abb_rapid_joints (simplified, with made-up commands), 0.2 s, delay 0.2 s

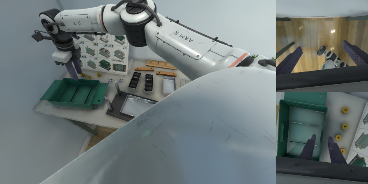R joints 96 -1 -108 40 -69 72 -11, 636 -1 906, 13 16 -98, 76 -65 -1, 38. L joints 137 -12 111 116 49 66 -36, 301 470 1014, 0 0 -100, 77 -64 0, 128. Torso joints 336. Base. Head -36 55. Camera 129 -42 1294, 46 -34 -82, -59 -81 0
T_ROB_R: MoveAbsJ [96.1,-1.3,-107.9,39.5,-69.3,71.9,-11.0], v10, fine, tool0;
T_ROB_R: g_MoveTo 38.2;
T_ROB_L: MoveAbsJ [137.2,-12.4,111.2,115.9,48.9,66.4,-35.6], v10, fine, tool0;
T_ROB_L: g_MoveTo 128.0;
Set_torso [336.3];
Set_base [0.0,0.0,0.0];
Set_head [-36.1,55.0];

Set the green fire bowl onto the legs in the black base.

T_ROB_R: MoveAbsJ [95.2,-1.2,-108.5,40.5,-70.4,70.1,-9.9], v60, fine, tool0;
T_ROB_L: MoveAbsJ [137.2,-12.4,111.2,115.8,48.9,66.5,-35.6], v10, fine, tool0;
Set_base [0.0,-0.1,0.0];
Set_head [-35.9,55.0];
